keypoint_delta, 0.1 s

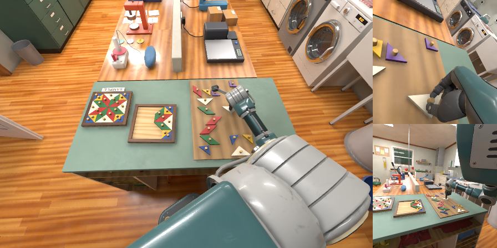R 242 661 482, 1 100 0, 53 0 85, 2, tips 15 34 125, 16 58 126, 7 44 74, -10 40 66, -21 39 60. Base. Head -32 60. Camera 694, 0 87 49, 100 0 0

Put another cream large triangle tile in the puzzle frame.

R499497499503500504499500497t500504499i500495498m500500497r500500497l500500497 B500500500
